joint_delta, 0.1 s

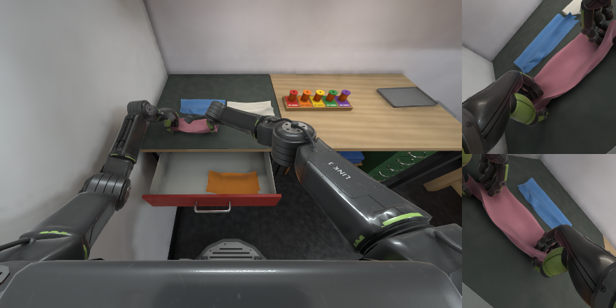R joints 73 -10 -96 35 -128 44 -131, 648 93 837, 4 0 -100, 97 25 4, 14, tips 16 36 121, 21 63 124, 4 67 124, -12 64 122, -28 66 109. L joints 44 20 -16 59 34 -61 -14, 660 280 837, 3 -1 -100, -97 25 -4, 28, tips 15 -26 124, 21 -68 125, 4 -69 125, -13 -67 121, -28 -70 109. Torso joints 447. Base. Head 0 54. Camera 98 2 1406, 58 0 -81, 0 -100 0

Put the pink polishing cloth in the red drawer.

R499496501491503497494493t500505499i500497500m500498500r500499500l500499500 L503499500495500501499499t500500501i500499500m499500500r500503500l500503500 B500500500
